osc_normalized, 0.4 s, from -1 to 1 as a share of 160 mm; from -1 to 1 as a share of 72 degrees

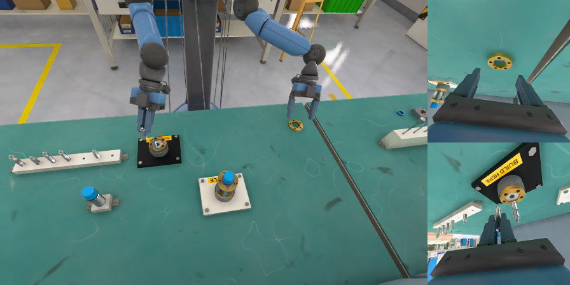R 553 -98 107, 63 -12 -76, 19 98 0, 13. L 364 464 55, 60 1 -80, -2 100 0, 78. Camera 939 123 629, -57 1 -82, -8 99 7

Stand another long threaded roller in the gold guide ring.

[0.041, 0.340, -0.012, 0.000, 0.002, -0.012, 0.76, -0.002, 0.001, 0.000, 0.000, 0.000, 0.000, -0.66]
